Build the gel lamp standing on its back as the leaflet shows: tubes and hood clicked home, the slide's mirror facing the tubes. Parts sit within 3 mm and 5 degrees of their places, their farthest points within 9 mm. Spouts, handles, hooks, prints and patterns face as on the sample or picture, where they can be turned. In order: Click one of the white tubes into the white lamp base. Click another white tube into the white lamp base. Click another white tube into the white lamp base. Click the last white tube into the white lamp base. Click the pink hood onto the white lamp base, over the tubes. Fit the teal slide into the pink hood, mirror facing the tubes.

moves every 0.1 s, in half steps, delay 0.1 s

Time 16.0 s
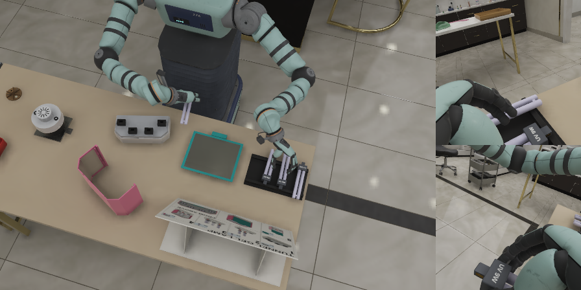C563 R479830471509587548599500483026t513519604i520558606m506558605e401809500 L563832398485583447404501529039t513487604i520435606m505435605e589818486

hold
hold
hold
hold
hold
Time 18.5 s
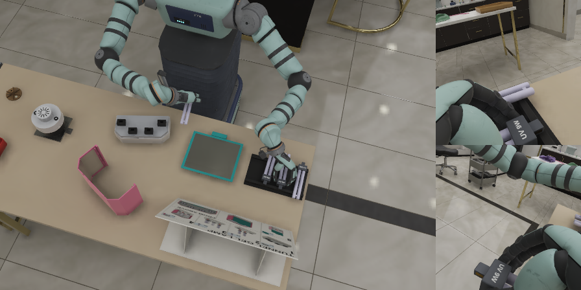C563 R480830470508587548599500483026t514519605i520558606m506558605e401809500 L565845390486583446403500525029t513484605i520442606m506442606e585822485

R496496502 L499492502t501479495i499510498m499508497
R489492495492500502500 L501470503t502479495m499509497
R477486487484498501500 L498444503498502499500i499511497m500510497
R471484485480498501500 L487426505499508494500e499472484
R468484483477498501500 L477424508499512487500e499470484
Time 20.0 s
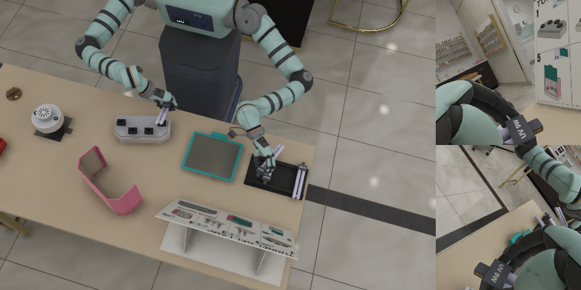C563 R457822454502600493599497489026t514519605i520558606m506558605e384801506 L544827395500583444432541561027t513482604i520443606m506442605e585815481

R465486488471498504500 L456494514497526473500
R465486488472498502500 L456492514497526473500
R466488489472496502500 L455492513497526473500
R467490492472496502500 L455494513498528474500
R466490493472498502500 L455494513497528476500
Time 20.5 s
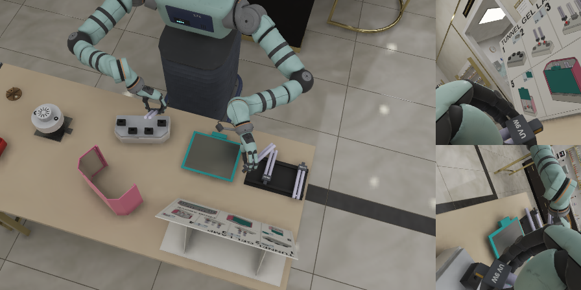C563 R448819449500594466600497493026t513519605i520558606m506558605e376801512 L532825398507580441462557573027t513482604i520443606m506442605e584812480

R467492494472498502500 L456492514495526475500e492486490
R470492494472498502500 L456492514497526473500e491484489
R469492496471498504500 L456494514497526473500e491486489
R468492497471498504500 L456494514495526475500
R470494498472498502500 L456494514495526475500
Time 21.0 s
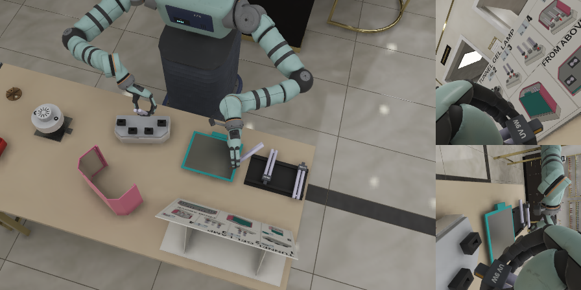C563 R439817446499581442600498496026t513519605i520558606m506558605e369805520 L520825400511576436497565576027t513482604i520443606m506442605e583808477

R471494500472498502500 L455494513497526473500
R473494501472498502500 L456492511497526473500
R473496501471498504500 L458494512498526474500
R474502499472496502500 L458494515498526474500
R478520490477498501500 L458492515495526475500e489480488
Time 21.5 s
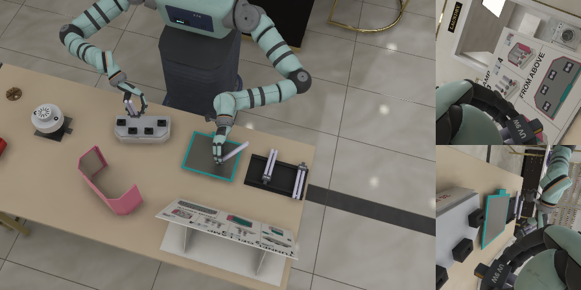C563 R431816444499562422600499498026t513519605i520558606m506558605e364810529 L508824403514571431532563571027t513482604i520443606m506442605e581806475

R485538480484500501500 L460494512497526476500
R493538478492500502500 L470496508498520482500
R499530484 L478496507497514486500
R500514493 L489494505
hold
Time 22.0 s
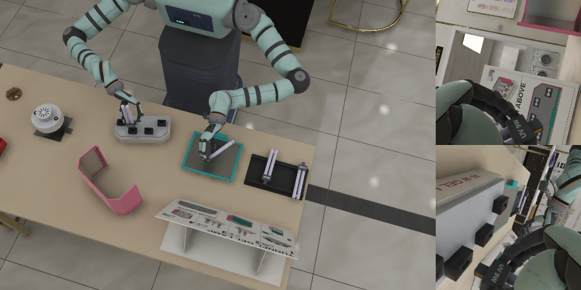C563 R427824439499552415600500500026t513519605i520558606m506558605e364818532 L498823405513566426557556560027t513482604i520443606m506442605e578802472

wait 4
L501498503
L501498503
hold
hold
R500500500498498499500
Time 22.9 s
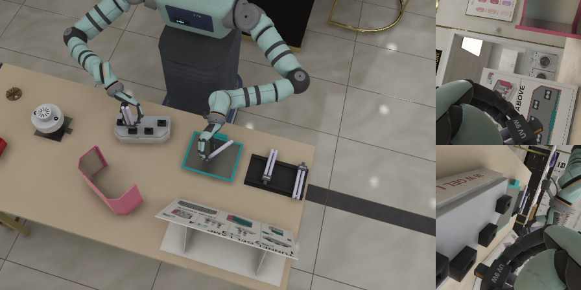C563 R427824439499552415600500499026t513519605i520558606m506558605e364818532 L498823405513566426558556559027t513482604i520443606m506442605e578802472

R499504497498496499500
R500508500
R501508503
R501508503
R501508503
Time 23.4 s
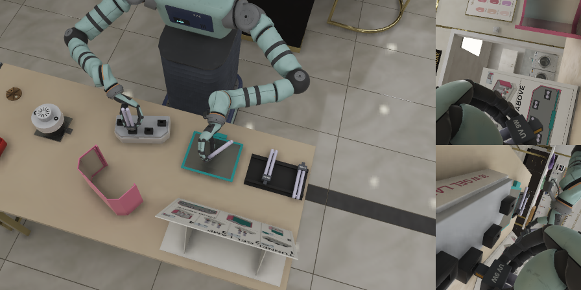C563 R427826438501552414600500501026t513519605i520558606m506558605e365820533 L498823405513566426558556559027t513482604i520443606m506442605e578802472

R501508503
R502506501
R502502501
Lt503479494i498511497
hold
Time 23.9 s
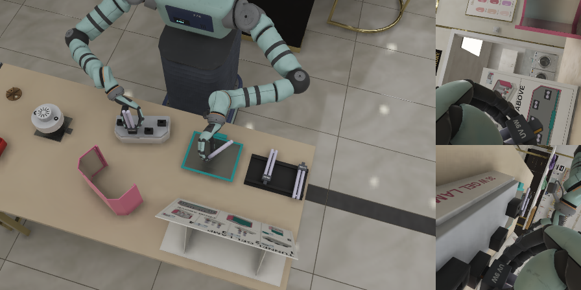C563 R427829438501552414600500501026t513519605i520558606m506558605e365821533 L498823405513566426558556559027t513482604i520443606m506442605e578802472

hold
R501504503498502499500t502530489i498483494m499486494
R501510503499504497500t503534486i498481493m499484493
R501514503500506493500t503535485i498480493m499483493
R501518503501508491500 L500498500
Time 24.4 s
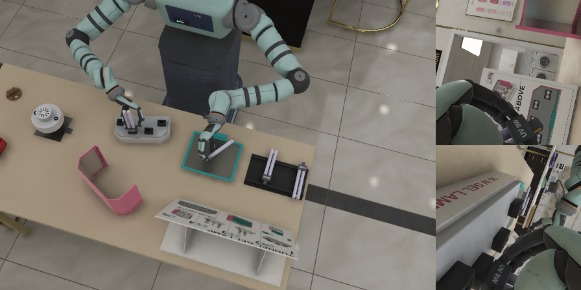C563 R427830438500551414600499500026t512519604i520557605m505558605e366822534 L498823405513566426558556559027t514482604i520442606m506443605e578802472

R501524503501510491500t507535485
R499528502503510492500
R499526502503506495500t509535486i497483494
hold
R498510499504496505500 Lt500479494
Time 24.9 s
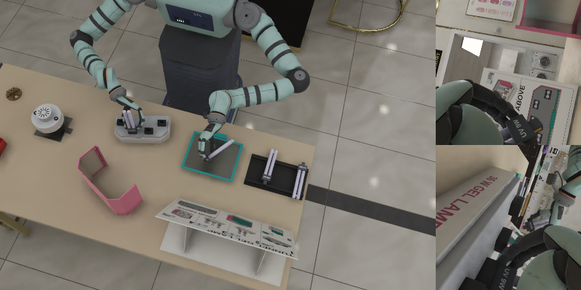C563 R427832439498550414599491492025t503520603i520556605m505558605e367828536 L498823405513566426558556559027t514482604i520442606m505443605e578802472

R499496497503490509500
R499490497502488511500
R498486499500490510500
R500486500
Rt507535486
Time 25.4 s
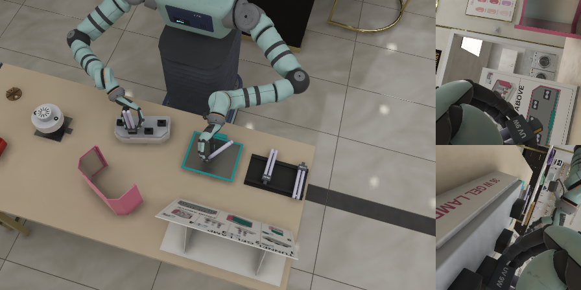C563 R427831438500551414600498499025t507519604i520557605m505558605e366823534 L498823405513566426558556560026t513482604i520443606m505443605e578802472

R501490503 L501494506
Rt505535486
hold
hold
R501496503t504527491i498486496m499487495 L476496510500506493500
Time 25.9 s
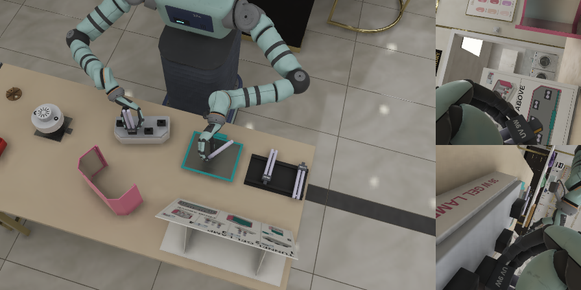C563 R427831438501551414600498500025t507519604i520557606m506558605e366823534 L498823405513566426558556559026t513482604i520443606m505443605e578802472

R501498503t501510498i499495499m500495499 L450496519499512487500
Rt500499500i500501500m500501500 L430494527497518483500
R502496508t500499500i500501500m500501500 L420492532498522479500e444498471
R501488520t500499500i500502500m500502500 L415490539497522476500e440488471
R500482532502500501500t500499500i500502500m500502500 L414492543497524476500
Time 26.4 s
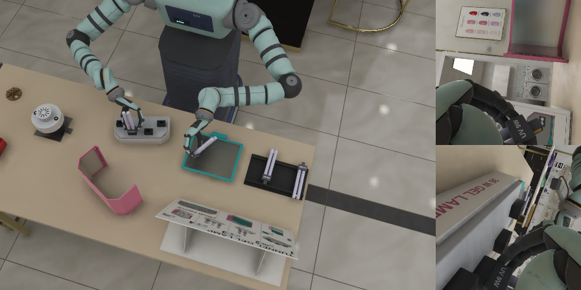C563 R427831438501551414600498500030t507517604i521559606m506559606e366823534 L483822409512563423572548551026t513482604i520443606m505443605e569802467

R500474542t501495500i500505500m500505500 L418490545497524476500
R500472549t503495500i500506500m500506500 L424490547497524476500
R500472553506500499500t504497500m500504500 L429488550497524476500e444480483
R496474558509500497500 L434486554497524476500
R491480562514502497500t502501500m500500499 L439484557497524476500
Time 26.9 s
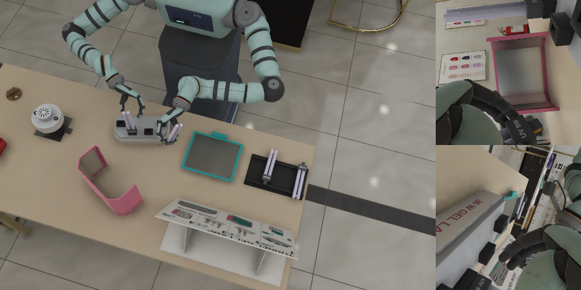C563 R427825450500553415600499500040t510512604i521565606m506566606e361820541 L461820421509558419590530531026t513482604i520443606m505443605e552799461

R490484564521504498500t502501500 L445484559497524476500
R490490561525504495500e478466528 L451484564497524476500
R489496555525504495500 L457486563499524477500
R488496550524502497500i499500499 L465504544499520480500
R488496545522502496500 L475524522499516484500e476494500
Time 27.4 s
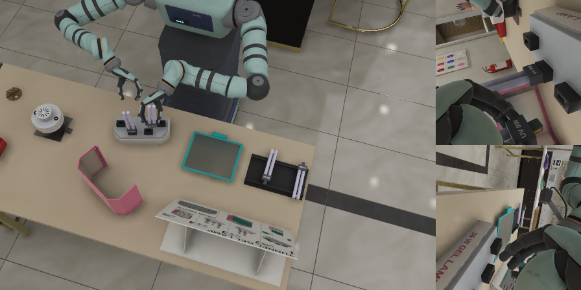C563 R423822466500568426600496496040t513513604i521566606m506566605e354812550 L445817438503555416599508509026t513482604i520443606m505443605e539792459

R493496534517502497500 L488532499500510490500
R497496522511502498500 L500530486
R499498512 L504518488
R501498506503500499500
hold
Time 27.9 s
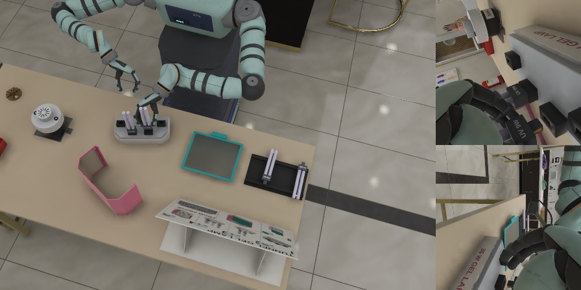C563 R421822475500577436600494493040t513513604i520566605m506566605e352808555 L441824438501554416600499501026t513482604i520443606m505443605e536793459

hold
L503498502
hold
R504496501
R506496499
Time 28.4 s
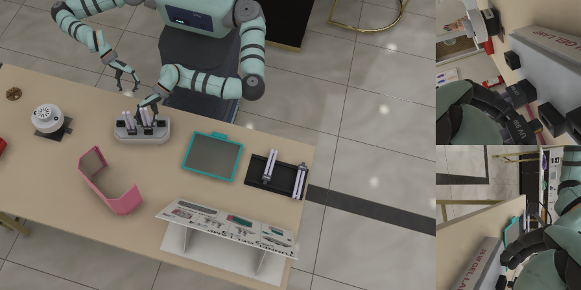C563 R421822475500577437600494493040t513513604i520566605m506566605e352808555 L441824438501554416600500501026t513482604i520443606m505443605e536793459

hold
hold
hold
L501498498
L499500497502500501500
L501504498
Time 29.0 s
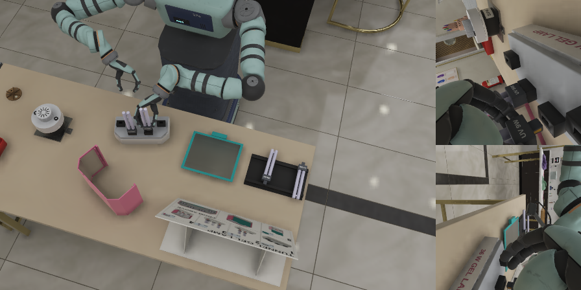C563 R421822474500577437600494493040t513513604i520566605m506566605e352808554 L441825437501554416600500501026t513482604i520443606m505443605e536793459

L502506501
L502508501
L502508501
L502508504
L502506504
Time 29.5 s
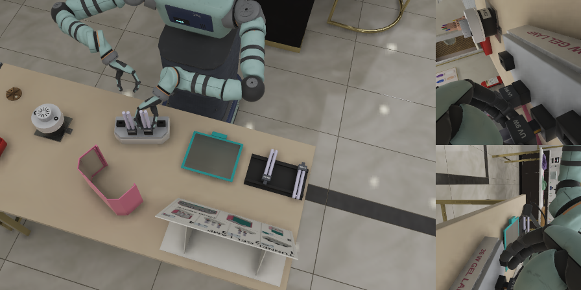C563 R421822474500577437600494493040t513513604i520566605m506566605e352808554 L441828437501555416600500501026t513482604i520443606m505443605e536795459

L502502501
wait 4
L503496502
L504496501
hold
L503496502
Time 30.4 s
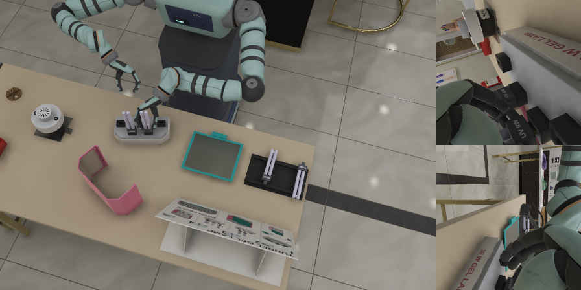C563 R421822474500577437600494493040t513513604i520566605m506566605e352808554 L441829437501555416600500501026t513482604i520443606m505443605e536796459

hold
hold
L503504502499500502500t501471489i498515495m499514494
L503510502499498504500t502467487i498518494m499516493
L503514502500494507500
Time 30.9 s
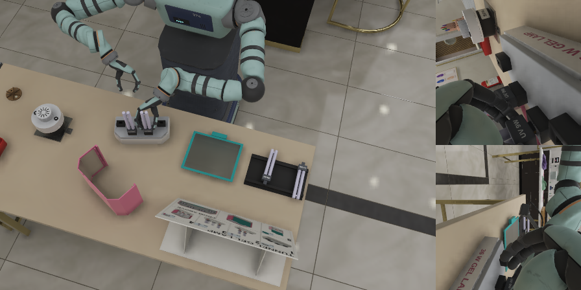C563 R421822474500577437600494493040t513513604i520566605m506566605e352808554 L441829437501555416600501501026t513481604i519443605m505443605e536797459

L503518502502490508500t504467487
L502522501502490508500m500517492
L502526501503492507500
L504526501502494504500
L503522499503498499500
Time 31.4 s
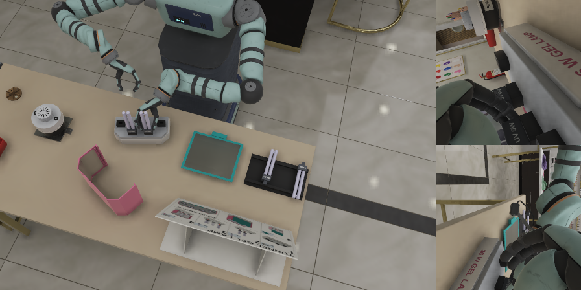C563 R421822475500577437600494493040t513513604i520566605m506566605e352808554 L441832438502554416599509508025t505480604i519443605m506442605e535803460

L504510498503504492500
L505496496502510489500
L505490496501512488500
L504484498500510490500t510467487m498516493e503468495
hold
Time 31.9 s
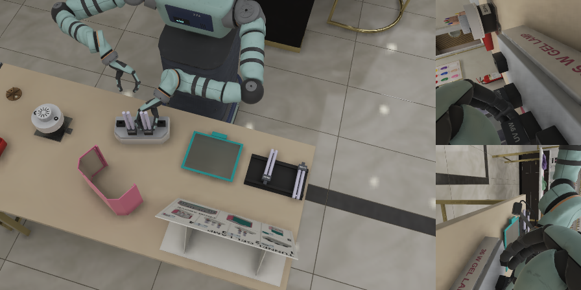C563 R421823474500577437600494493040t513513604i520566605m506566605e352808554 L441831437501555416600504504025t507480604i520443606m507442605e536800459

Lt505467487
hold
hold
hold
hold
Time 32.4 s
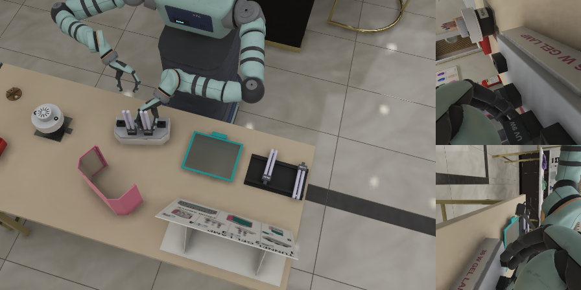C563 R421822474500577437600494493040t513513604i520566605m506566605e352808554 L441830437501555416600501502026t508480604i520442606m506442605e536798459

L503496502t503473490i498515495m499513495
L503498502t501489498i499506499m499505499
L502498504t500501500i500499500m500499500
Li500499500
L502496504t500501500i500498500m500498500
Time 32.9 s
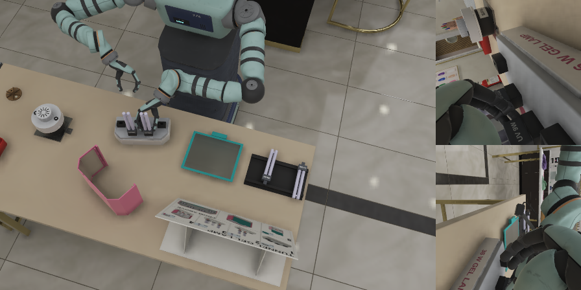C563 R421822474500577437600494493040t513513604i520566605m506566605e352808554 L441831437501554416600502502029t508483604i520441606m506440606e536798459

Lt500501500i500498500m500498500
L502498501501500498500t501505500i500495500m500495500
Lt503506500i500494500m500494500
Lt504504500i500496499m499497500
Lt503501500m499498500
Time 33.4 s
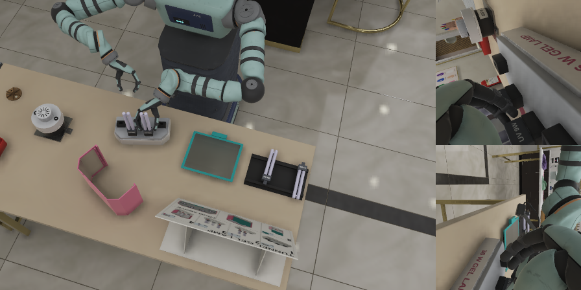C563 R421822474500577437600494493040t513513604i520566605m506566605e352808554 L441830437501555416600501502039t510488604i520435606m506436605e536798459

Lt502499500m499498500
L501496506
L502484521m500498500
L504470539m500498500
L515462549499496504500
L527462545500492510500m500501500
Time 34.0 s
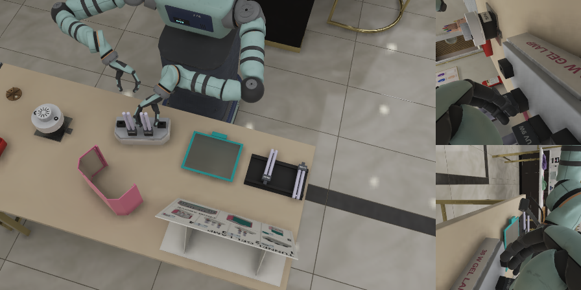C563 R421822474500577437600494493040t513513604i520566605m506566605e352808554 L442828441501555416600501501041t512487604i520434605m505434605e535797459

L547480520503484517500m500501500
L563500490502478521500e553522505
L569510475501478523500e563524507
L565514472501480523500e562526512
L551512475502484518500
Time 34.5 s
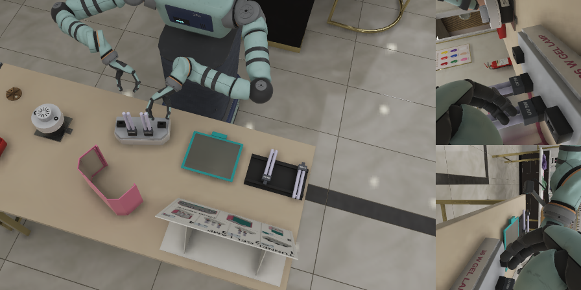C563 R421822474500577437600494493040t513513604i520566605m506566605e352808554 L455824444504557418597517516040t512487604i520434605m505434605e546800460

L536506483501488513500
L519502494501492506500
hold
hold
hold
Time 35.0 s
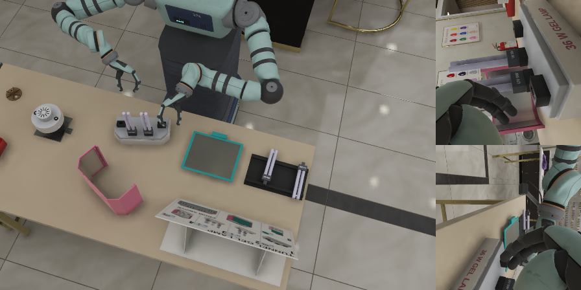C563 R421822474500577437600494493040t513513604i520566605m506566605e352808554 L463827440506558419593527526040t512487604i520434605m505434605e554804462

hold
hold
B502504500
B505512501
B508521502
L511500495 B511529503
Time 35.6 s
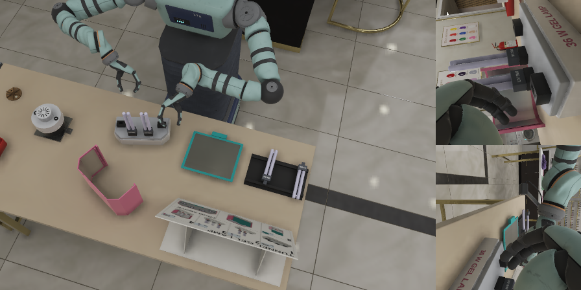C563 R422822474501577436600494493040t513513604i520566605m506566605e354808553 L463827440506558419593526526040t512487604i520434605m505434605e556804460

B514537504
B516544505
B518549505
B520554506
B522559506
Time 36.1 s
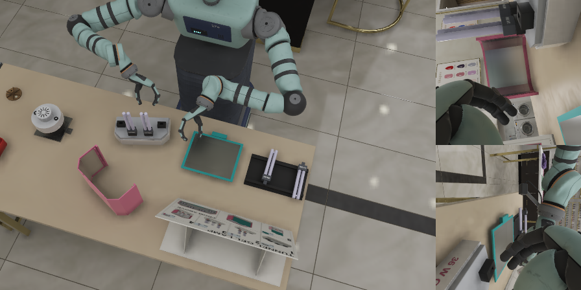C563 R443822458502577437600494495040t513513604i520566605m506566605e373808536 L485827424508558419592526527040t512487604i520434605m505434605e576804448

B523562507
B524563507
B524563507
B524562506
B523560506
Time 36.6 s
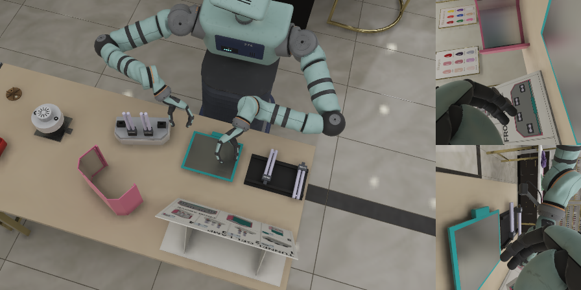C563 R475822434503577437600494498040t513513604i520566605m506566605e403808512 L519827402510558419592526530040t512487604i520434605m505434605e608804428

B521557506
B520554506
B518549505
B516542505
B513534504
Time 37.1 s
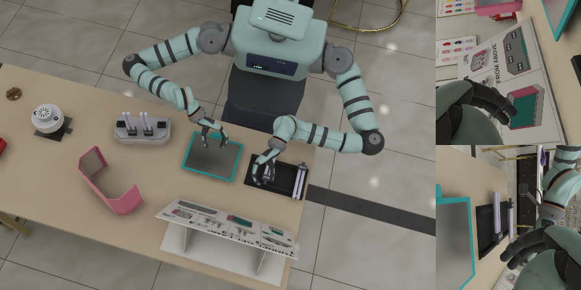C563 R505822414504577437600494500040t513513604i520566605m506566605e431808490 L549827383511558420591527532040t512487604i520434605m505434605e638804411

B510527503
B507519502
B504510501
hold
L495496504
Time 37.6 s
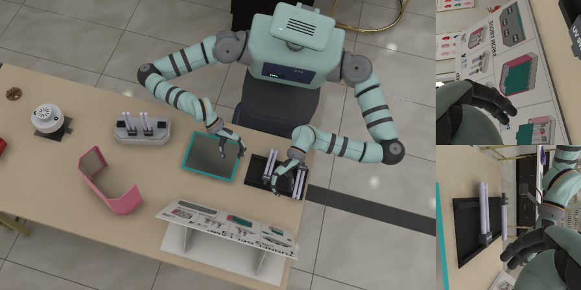C563 R518822406505577437600494501040t513513604i520566605m506566605e443808480 L562827375512558420591527533040t512487604i520434605m505434605e651804403

hold
hold
hold
hold
hold
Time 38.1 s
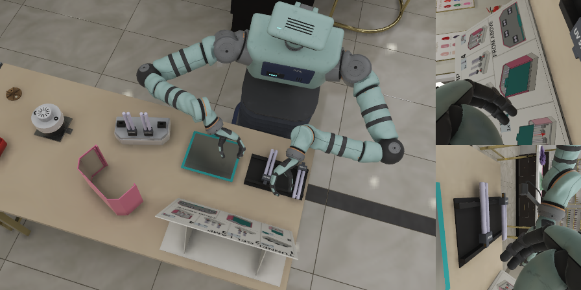C563 R517822406505577437600494501040t513513604i520566605m506566605e443808480 L562827375512558420591526533040t512487604i520434605m505434605e650804403

hold
R509500501506500499500 L513498499500494507500
R517504497510502500500 L525498495500486514500
R521504495513502499500 L536498491500480522500
R522504496516502499500 L543498491502478526500
